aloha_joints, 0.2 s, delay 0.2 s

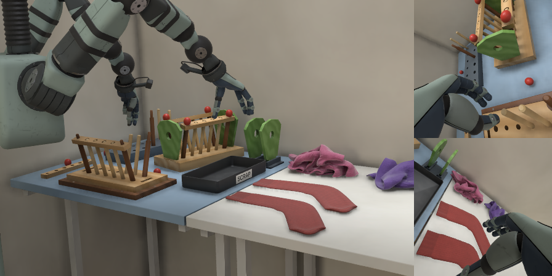R joints 150 33 28 110 38 -4 -23, 541 -238 254, 0 0 -100, 100 1 0, 81, tips 13 -10 103, 18 89 104, 3 90 105, -11 90 102. L joints 154 -8 31 125 40 -26 67, 406 152 189, -16 -7 -99, -55 -82 14, 21, tips 12 -21 105, 21 -56 106, 6 -55 105, -9 -35 49. Torso joints 724. Base. Camera -267 -1603 531, 46 86 -21, 88 -48 -4
[2.694, -0.141, 0.545, 2.186, 0.705, -0.447, 1.162, 0.27, 0.012, -0.021, 0.105, 0.021, -0.056, 0.106, 0.006, -0.055, 0.105, -0.009, -0.035, 0.049, 2.624, 0.581, 0.487, 1.926, 0.667, -0.063, -0.396, 1.00, 0.013, -0.010, 0.103, 0.018, 0.089, 0.104, 0.003, 0.090, 0.105, -0.011, 0.090, 0.102, 0.724, 0.000, 0.000, 0.000]

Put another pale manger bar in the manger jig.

[2.716, -0.055, 0.354, 2.045, 0.698, -0.458, 0.873, 0.47, 0.013, -0.014, 0.104, 0.020, -0.064, 0.105, 0.006, -0.064, 0.105, -0.009, -0.033, 0.055, 2.622, 0.580, 0.487, 1.924, 0.666, -0.064, -0.396, 1.00, 0.013, -0.010, 0.103, 0.018, 0.089, 0.104, 0.003, 0.090, 0.105, -0.011, 0.090, 0.102, 0.724, 0.000, 0.000, 0.000]
